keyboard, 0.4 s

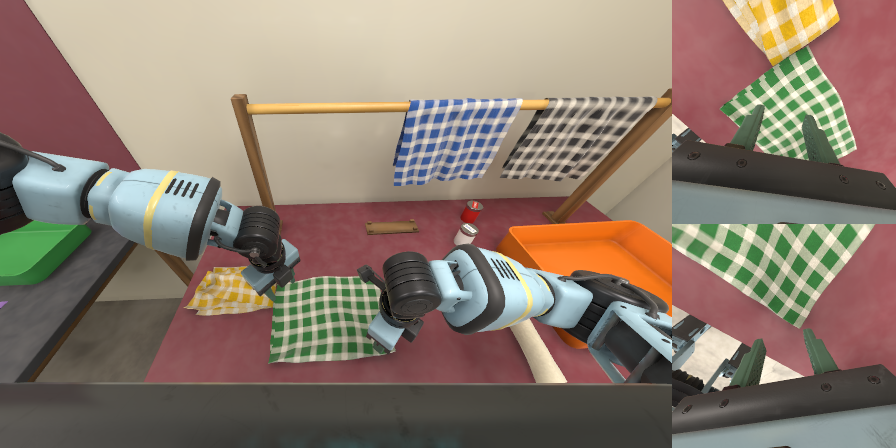R 106 498 170, -1 100 0, 64 0 77, 49. L -133 490 278, 0 100 7, 66 -6 75, 50. Base. Head 0 45. Camera 1430, 0 70 71, 100 0 0

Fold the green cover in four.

R> a32 f13 s1 e13 L> d34 f14 w41 k2 e13 j1
